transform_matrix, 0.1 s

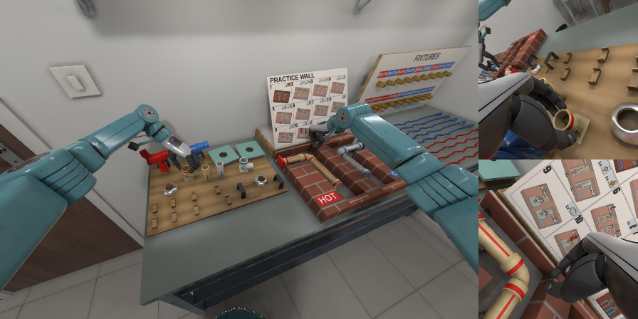R 701 -330 86, 7 -20 -98, 94 34 0, 1, tips 15 35 124, 16 59 125, 7 43 74. L 584 206 62, 0 0 -100, 21 98 0, 34, tips 15 -22 124, 24 -70 125, 6 -70 125. Base. Head 0 43. Camera 154 0 510, 73 0 -68, 0 -100 0
right matrix: -0.335 0.939 0.073 0.701 0.918 0.343 -0.196 -0.330 -0.209 0.001 -0.978 0.086; gripper: 0.001; thumb: 0.015 0.035 0.124; index: 0.016 0.059 0.125; middle: 0.007 0.043 0.074
left matrix: -0.979 0.206 -0.005 0.584 0.206 0.979 -0.003 0.206 0.004 -0.004 -1.000 0.062; gripper: 0.034; thumb: 0.015 -0.022 0.124; index: 0.024 -0.070 0.125; middle: 0.006 -0.070 0.125
base: 0.000 0.000 0.000
head: -0.002 0.751

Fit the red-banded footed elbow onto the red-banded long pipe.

right thumb: 0.016 0.035 0.125; index: 0.015 0.059 0.125; middle: 0.007 0.044 0.074
left gripper: 0.024; thumb: 0.015 -0.026 0.124; index: 0.024 -0.064 0.125; middle: 0.006 -0.065 0.125
